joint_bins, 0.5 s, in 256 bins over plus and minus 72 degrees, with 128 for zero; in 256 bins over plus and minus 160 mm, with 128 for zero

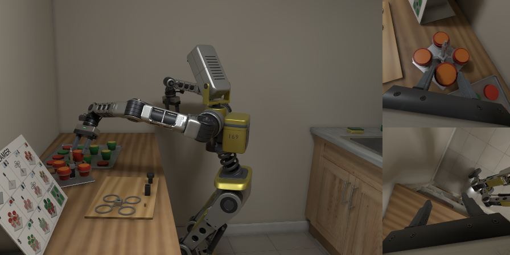R joints 120 67 -102 106 -78 111 155, 377 -354 180, -9 -15 -98, -90 44 2, 72. L joints 107 19 -122 54 -96 91 109, 612 305 116, 12 58 -81, 98 -20 0, 54. Torso joints 363. Base. Camera -250 1559 607, 25 -94 -24, -96 -27 4

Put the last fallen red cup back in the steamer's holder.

128 128 128 128 128 128 128 167 122 128 127 129 126 123 133 120 128 128 128 128
